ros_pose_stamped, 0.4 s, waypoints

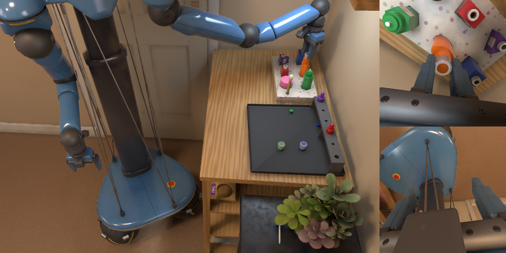R 148 -225 727, -14 2 -99, -35 -94 3, 94. L 160 846 969, 0 0 -100, -100 2 0, 27. Base. Camera 1098 -107 1821, -65 25 -72, 40 91 -5
right_pose: {position: {x: 0.1475, y: -0.2247, z: 0.7269}, orientation: {x: 0.982, y: -0.177, z: -0.070, w: 0.002}}
right_gripper: {position: 0.0940}
left_pose: {position: {x: 0.1596, y: 0.8464, z: 0.9685}, orientation: {x: -0.701, y: 0.713, z: 0.000, w: 0.001}}
left_gripper: {position: 0.0272}
base: {forward: 0.0000, left: 0.0000, turn_left: 0.000}

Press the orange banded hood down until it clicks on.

right_pose: {position: {x: 0.1478, y: -0.2247, z: 0.7266}, orientation: {x: 0.982, y: -0.177, z: -0.070, w: 0.002}}
left_pose: {position: {x: 0.1598, y: 0.8469, z: 0.9720}, orientation: {x: -0.701, y: 0.713, z: 0.001, w: 0.001}}
left_gripper: {position: 0.0223}
base: {forward: 0.0000, left: -0.0001, turn_left: 0.000}
